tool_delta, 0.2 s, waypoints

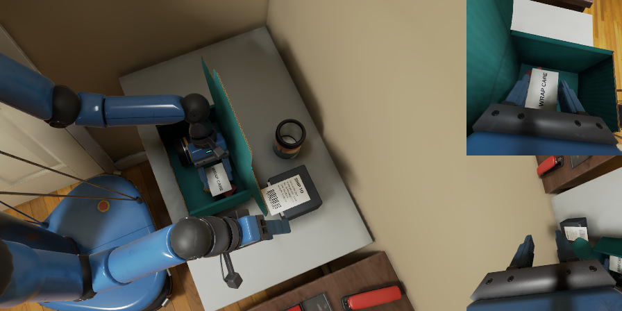R 94 991 155, 75 64 17, -62 77 -14, 44. L -38 1228 332, 24 77 -60, -93 0 -37, 58. Base. Camera 1301, 0 95 31, 100 0 0

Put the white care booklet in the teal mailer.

R500500500 L492500509500500500512
